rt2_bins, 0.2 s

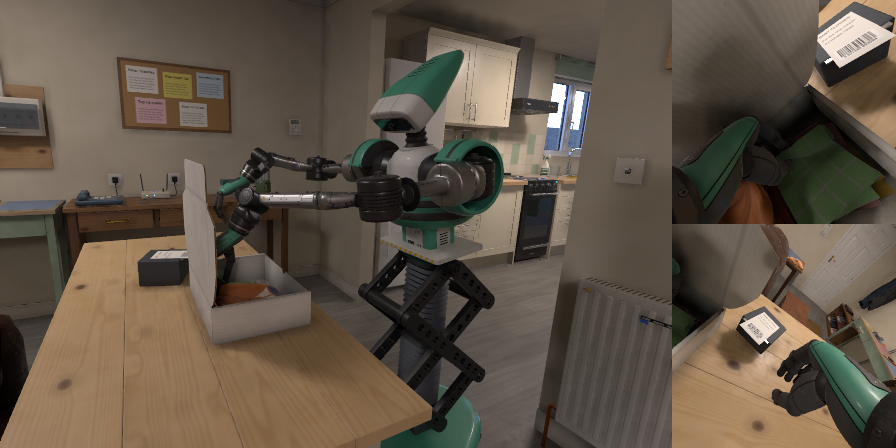R 535 -332 965, 5 0 -100, 100 -9 5, 19, tips 15 30 124, 21 64 125, 4 64 125, -13 64 121, -28 66 109. L 622 -57 857, -10 1 -99, -99 12 10, 1, tips 16 -39 124, 21 -54 126, 3 -55 125, -13 -56 122, -29 -57 110. Base. Camera 807 875 1205, -47 -86 -21, -88 48 3

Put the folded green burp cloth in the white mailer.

0 128 128 128 128 128 128 204 128 128 128 128 128 128 128 128 128 128 128 128 128 128 128 129 128 129 128 128 128 178 127 136 128 128 121 127 128 123 128 129 125 127 129 128 127 128 128 128
